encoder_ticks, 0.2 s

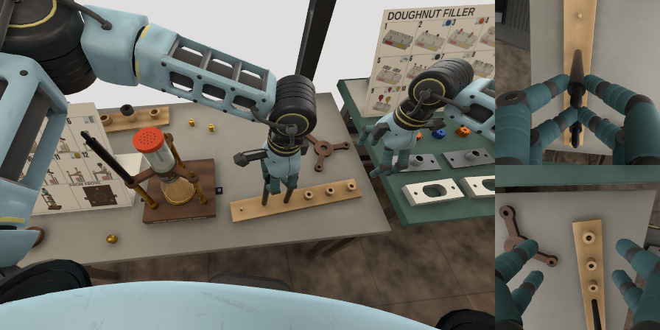R joints 78 62 -83 105 -97 87 32, 465 -279 153, 0 0 -100, -98 -20 0, 75, tips 19 -46 131, 19 45 131, -19 46 131, -19 -46 131. L joints 105 10 -109 105 -79 71 111, 364 -32 171, 0 0 -100, 94 34 0, 10, tips 18 12 130, 19 -14 131, -19 -5 127, -19 6 128. Torso joints 674. Base. Camera 122 6 619, 52 6 -85, 11 -99 0
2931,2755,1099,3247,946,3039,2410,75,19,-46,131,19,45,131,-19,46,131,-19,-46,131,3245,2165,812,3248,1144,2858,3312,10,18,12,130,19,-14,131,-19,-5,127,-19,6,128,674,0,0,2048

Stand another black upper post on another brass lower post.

2931,2755,1099,3247,946,3039,2410,75,19,-46,131,19,46,131,-19,45,131,-19,-45,131,3255,2169,824,3249,1157,2870,3309,0,18,-3,123,19,9,119,-19,9,120,-19,-9,120,674,0,0,2048
